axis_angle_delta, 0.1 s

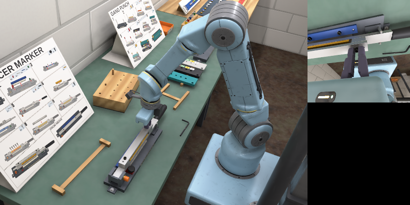R 402 73 947, 0 0 -100, 5 -100 0, 9. Base. Camera 85 862 1717, 28 -73 -62, -90 -42 9

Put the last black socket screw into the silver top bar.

position: 0.0 0.0 -0.1; gripper: 1.9
